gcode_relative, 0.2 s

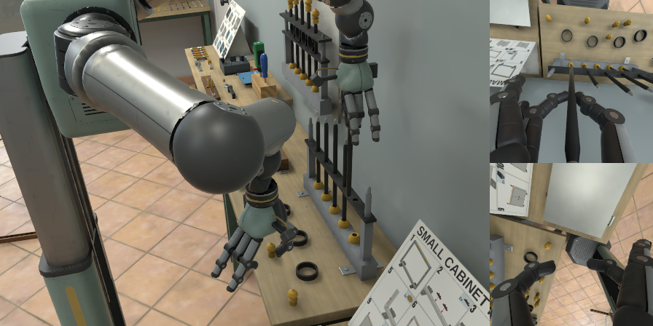R 316 -296 999, 0 0 -100, -93 -37 0, 44, tips 0 -32 129, 23 96 135, 0 30 131, -23 102 129. L 574 -91 1170, 0 1 -100, 1 100 1, 5, tips 0 13 144, 23 -77 145, 0 -10 146, -23 -77 145. Base. Camera 178 -1009 1618, 14 87 -48, 98 -20 -8

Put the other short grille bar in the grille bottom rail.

T1 G91 G1 X0.0 Y0.0 Z0.0 A0.0 B0.0 C0.0 S44.0
T2 G91 G1 X12.9 Y-1.3 Z-4.4 A0.0 B0.0 C0.0 S0.0
